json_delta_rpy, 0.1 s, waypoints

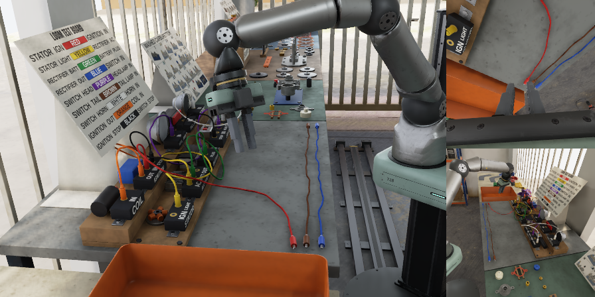R 651 -78 169, 8 35 -93, -98 20 0, 19. Base. Camera 1241 560 527, -59 -71 -39, -75 65 -5

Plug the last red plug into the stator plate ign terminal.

{"arm": {"position": {"x": -10.0, "y": 42.2, "z": -25.7}, "rotation": {"roll": 8.3, "pitch": -1.5, "yaw": -10.3}}, "base": {"forward": 0.0, "left": 0.2, "turn_left": 0.0}}
